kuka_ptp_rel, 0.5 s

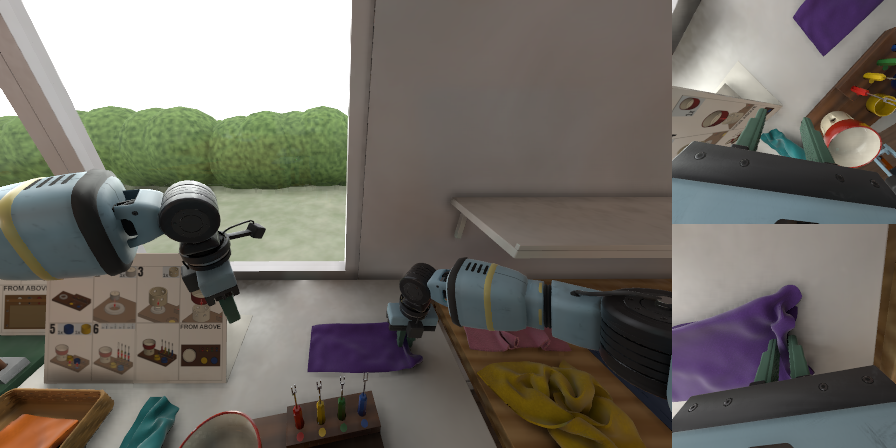R joints 107 29 -106 77 89 -69 50, 569 -184 13, 0 1 -100, -1 -100 -1, 14. L joints 134 43 -104 107 99 -84 4, 497 204 234, 9 0 -100, -84 -54 -8, 48. Torso joints 429. Base. Head 0 29. Camera 192 0 576, 88 0 -48, 0 -100 0

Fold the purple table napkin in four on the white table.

R: PTP_REL {A1 -0.04, A2 0.12, A3 0.07, A4 0.05, A5 0.02, A6 0.03, A7 -0.26}
R: GRIP(5.5)
